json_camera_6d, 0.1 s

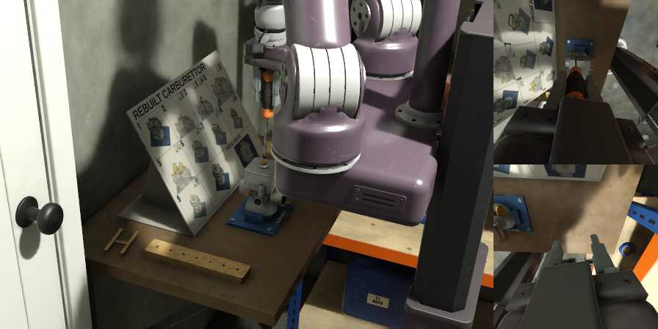R 120 -130 1658, -3 88 47, 18 -46 87, 50. L 46 -144 1480, -3 88 48, 88 25 -41, 33. Base. Camera 852, 3 -88 -48
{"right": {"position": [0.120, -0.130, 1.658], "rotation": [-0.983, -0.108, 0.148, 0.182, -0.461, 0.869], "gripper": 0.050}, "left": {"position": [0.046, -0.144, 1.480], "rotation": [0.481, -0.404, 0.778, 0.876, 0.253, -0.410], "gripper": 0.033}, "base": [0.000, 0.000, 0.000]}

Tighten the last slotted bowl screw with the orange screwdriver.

{"right": {"position": [0.120, -0.130, 1.659], "rotation": [-0.983, -0.108, 0.148, 0.182, -0.460, 0.869], "gripper": 0.050}, "left": {"position": [0.043, -0.144, 1.481], "rotation": [-0.005, -0.474, 0.881, 1.000, 0.022, 0.017], "gripper": 0.023}, "base": [0.000, 0.000, 0.000]}
